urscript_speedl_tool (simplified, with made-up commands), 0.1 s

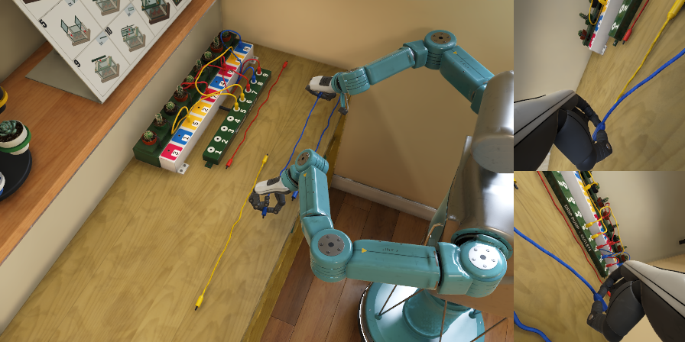R 216 1141 1134, 10 91 39, -89 -9 45, 1, tips 18 35 106, 19 58 108, 7 45 62. L 23 1169 689, -13 90 -41, 97 3 -25, 2, tips 18 -35 106, 18 -58 108, 7 -45 61. Base. Camera 2035, 0 81 58, 100 0 0

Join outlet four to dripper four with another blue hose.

right: speedl(in_tool([0.111, -0.113, -0.125, -0.09, 0.36, 0.31]), a=5)
right: rq_move(255)
right: set_thumb([0.001, 0.021, -0.009])
right: set_index([0.002, -0.016, -0.010])
right: set_middle([0.000, 0.005, 0.009])
left: speedl(in_tool([-0.063, 0.059, -0.110, 0.05, 0.49, -0.11]), a=5)
left: rq_move(254)
left: set_thumb([0.000, -0.010, -0.010])
left: set_index([0.004, 0.013, -0.009])
left: set_middle([0.000, 0.000, 0.000])
set_base([0.000, 0.000, 0.00])
